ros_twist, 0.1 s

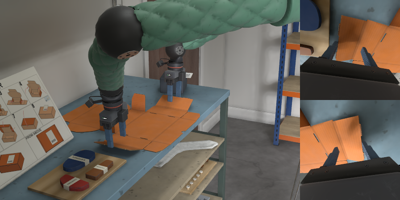R 791 -21 45, -2 8 -100, 23 -97 -9, 72. L 682 433 45, 2 -9 -100, 23 -97 9, 72. Base. Camera -385 1430 724, 63 -69 -35, -75 -67 -2

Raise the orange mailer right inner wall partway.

right_twist: {linear: {x: -0.010, y: 0.058, z: 0.077}, angular: {x: 0.18, y: 0.05, z: -0.03}}
right_gripper: {position: 0.070}
left_twist: {linear: {x: 0.007, y: -0.060, z: 0.072}, angular: {x: -0.08, y: -0.01, z: 0.02}}
left_gripper: {position: 0.070}
cmd_vel: {linear: {x: 0.000, y: 0.000}, angular: {z: 0.00}}
